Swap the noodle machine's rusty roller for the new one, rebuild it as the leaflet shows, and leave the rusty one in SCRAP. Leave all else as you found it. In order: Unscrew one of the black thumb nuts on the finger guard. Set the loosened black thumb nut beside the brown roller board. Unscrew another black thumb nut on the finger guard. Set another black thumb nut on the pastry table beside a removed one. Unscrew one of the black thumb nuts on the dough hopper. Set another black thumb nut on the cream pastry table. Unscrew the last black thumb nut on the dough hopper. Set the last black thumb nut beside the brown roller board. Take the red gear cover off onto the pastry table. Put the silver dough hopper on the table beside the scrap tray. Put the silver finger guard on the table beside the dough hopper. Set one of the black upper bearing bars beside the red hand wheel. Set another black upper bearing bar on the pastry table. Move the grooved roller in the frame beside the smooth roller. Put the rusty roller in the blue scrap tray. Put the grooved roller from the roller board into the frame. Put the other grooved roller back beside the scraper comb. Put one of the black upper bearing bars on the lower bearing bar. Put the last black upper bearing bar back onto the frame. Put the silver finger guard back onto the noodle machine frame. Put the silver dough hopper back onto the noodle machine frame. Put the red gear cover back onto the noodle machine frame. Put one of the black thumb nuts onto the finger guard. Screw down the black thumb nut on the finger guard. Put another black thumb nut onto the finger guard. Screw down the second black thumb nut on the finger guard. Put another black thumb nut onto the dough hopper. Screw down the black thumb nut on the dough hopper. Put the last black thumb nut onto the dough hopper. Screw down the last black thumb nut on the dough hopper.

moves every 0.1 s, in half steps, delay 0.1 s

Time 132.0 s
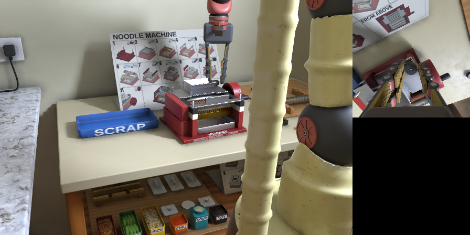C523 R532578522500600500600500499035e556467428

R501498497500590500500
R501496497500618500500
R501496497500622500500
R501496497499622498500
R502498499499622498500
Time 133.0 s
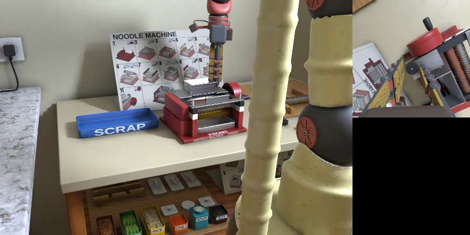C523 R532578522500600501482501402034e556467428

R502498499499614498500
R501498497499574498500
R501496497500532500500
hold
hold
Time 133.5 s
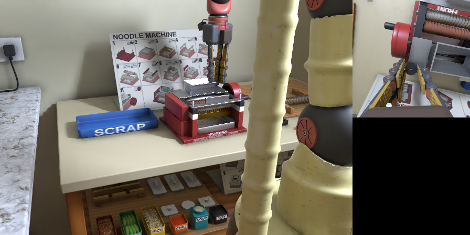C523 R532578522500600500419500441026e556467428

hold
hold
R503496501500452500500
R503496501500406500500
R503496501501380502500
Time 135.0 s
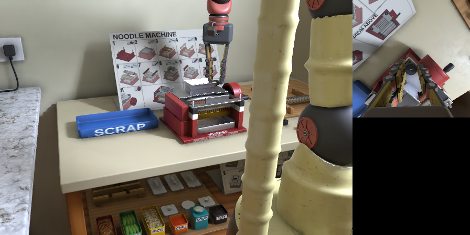C523 R532578522500600500599500488031e556467428

R503496497501476502500
R503496497502542499500
R501496497502590499500
R501498497499616498500
R502498499500622500500
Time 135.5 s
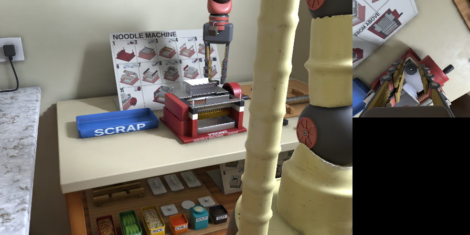C523 R532578522500600501593500463034e556467428

R502498499500622500500
R501496497500622500500
R501496497499622498500
R501496497499622498500
R502498499500622500500
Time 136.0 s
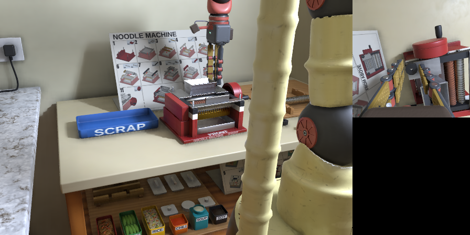C523 R532578522500600500503500400034e556467428

R502496499502622499487
R501496497501622497500
R501496497499612498500
R501498497500574500500
R502498499500524500500
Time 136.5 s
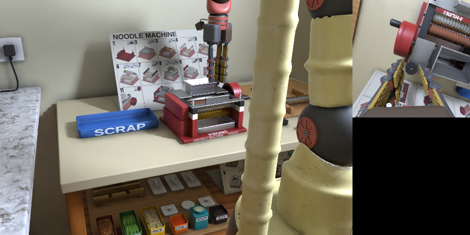C523 R532578522501600500423500436034e556467428

R501496497500460500500
R502496499501410502500
R504496499501382502500
R504496499501378502500
R502496499501378502500
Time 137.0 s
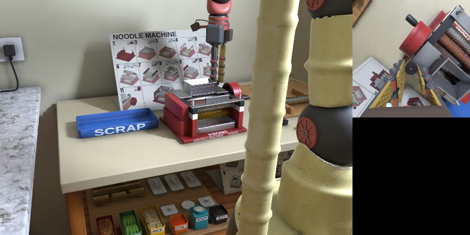C523 R532578522500600500468500405026e556467428

R503496501501378502500
R503496501501378502500
R503496501501378502500
R503496501501378502500
R503496501501376502514
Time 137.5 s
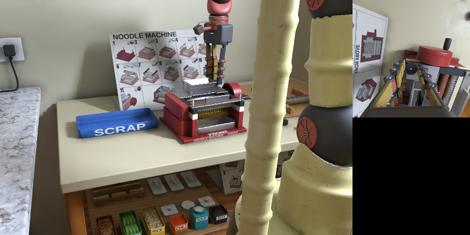C523 R532578522500600500574500432026e556467428

R503496501501376502508
R503496501501386502500
R502496499501426502500
R501496497501476502500
R501496497500540500500
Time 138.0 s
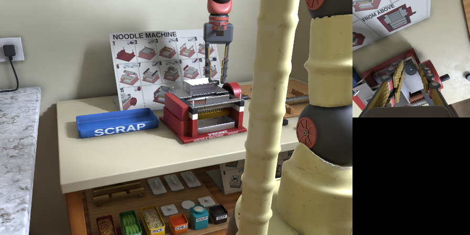C523 R532578522500600500600500500034e556467428

R501496497500590500500
R502498499499616498500
R502498499499622498500
R501498497499622498500
R501496497502622499500
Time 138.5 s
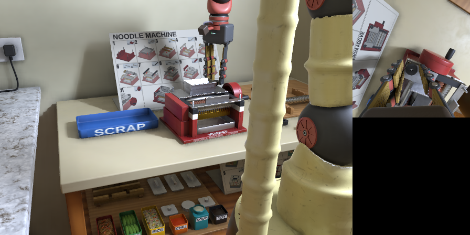C523 R532578522500600500569500428034e556467428

R501496497502622499500
R501496497500622500500
R501498497499622498500
R502498499499622498487
R502496499499622498500
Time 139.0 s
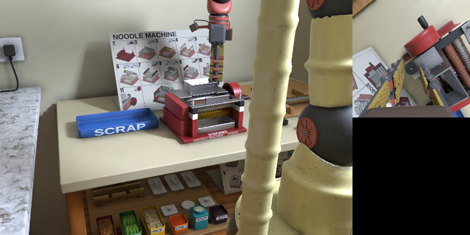C523 R532578522500600500472500404034e556467428

R502496499502614499500
R501496497502574499500
R501498497500530500500
R504496499500506500500
hold
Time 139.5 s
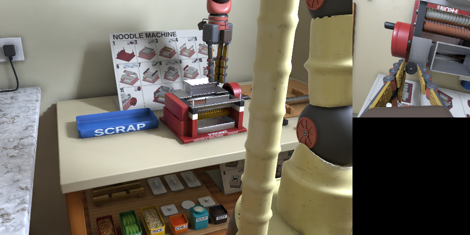C523 R532578522500600500419500441026e556467428

hold
hold
hold
R504496499500452500500
R504496499500406500500
R504496499501378502500
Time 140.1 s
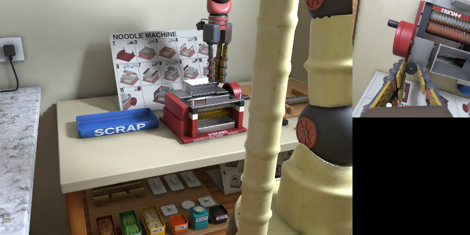C523 R532578522500600500432500427026e556467428

R504496499501378502500
R504496499501376502500
R504496499500376500500
R502496499500376500500
R503496501500378500500
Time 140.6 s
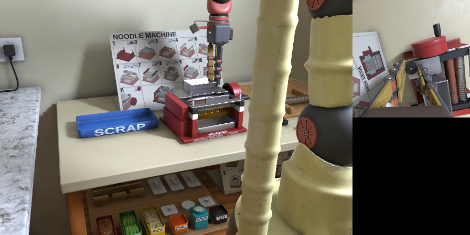C523 R532578522500600501530501405026e556467428

R503496501499376503500
R503496501499376503514
R503496501501376502508
R503496501503384501500
R502496499503424501500
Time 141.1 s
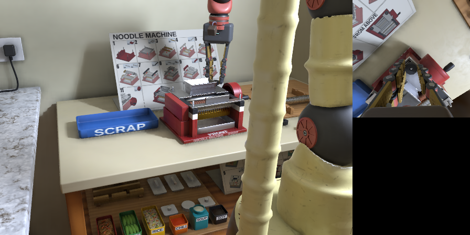C523 R532578522500600500598500478027e556467428

R501498497500476500500
R501498497500540500500
R502496499499588498500
R502496499499616498500
R501496497499622498500
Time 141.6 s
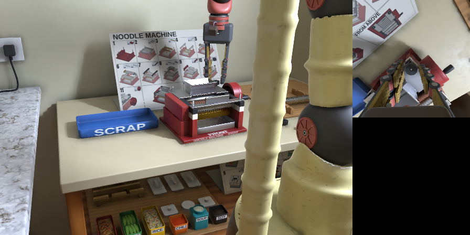C523 R532577522500600500593500463034e556467428

R501498497502622499500
R501496497502622499500
R501496497500622500500
R501496497500622500500
R502498499499622498500
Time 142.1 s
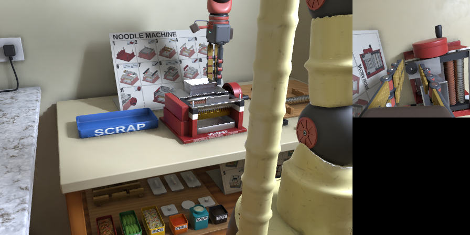C523 R532577522500600500503500400034e556467428

R502498499499622498487
R501498497499622498500
R501496497502614499500
R501496497502574499500
R504496499500524500500
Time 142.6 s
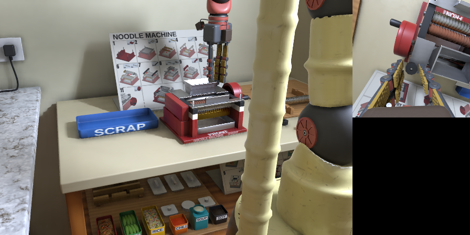C523 R532577522500600500423500436034e556467428

R504498499500458500500
R502498499501410502500
R502498499501382502500
R502498499501378502500
R503498501501378502500
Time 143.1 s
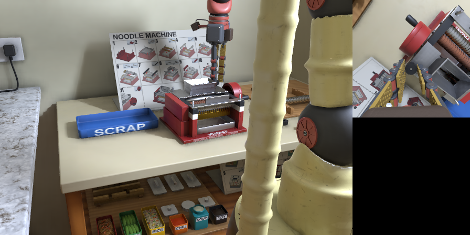C523 R532577522500600500468500405026e556467428

R503498501501378502500
R503498501501376502500
R503498501501376502500
R502498499501378502500
R502498499501378502514
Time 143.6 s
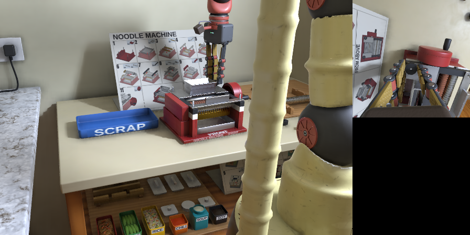C523 R532577522500600500574500433026e556467428

R500498500501378502508
R500498500501386502500
R500498500501424502500
R502496499501476502500
R503494497500542500500
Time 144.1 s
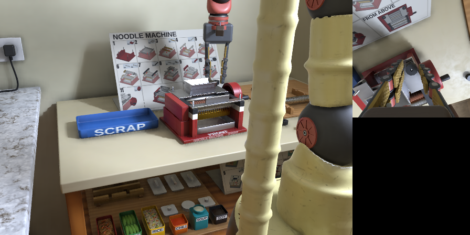C523 R532578522500600500600500501034e556467428

R503496497502590499500
R501496497501616497500
R501498497500622500500
R502498499500622500500
R504498499500622500500
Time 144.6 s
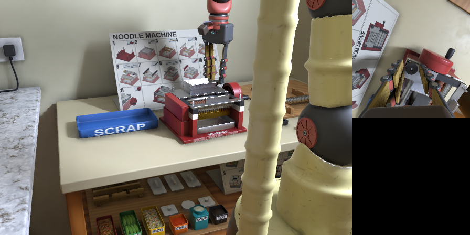C523 R532578522500600500561500421034e556467428

R501496497499622498500
R501496497499622498500
R501496497499622498500
R502496499502622499487
R502496499502622499500
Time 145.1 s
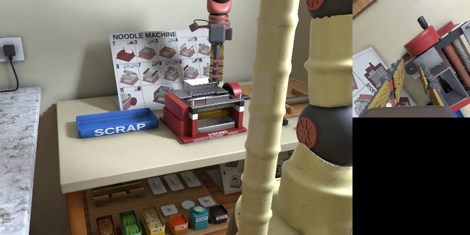C523 R532577522500600500471500404034e556467428

R501498497502614499500
R501498497500574500500
R501498497500530500500
hold
R502496499500500500500
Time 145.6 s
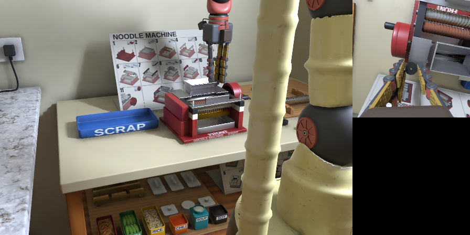C523 R532577522500600500419500441026e556467428

hold
hold
hold
R502496499500454500500
R502496499500406500500
R502496499501380502500
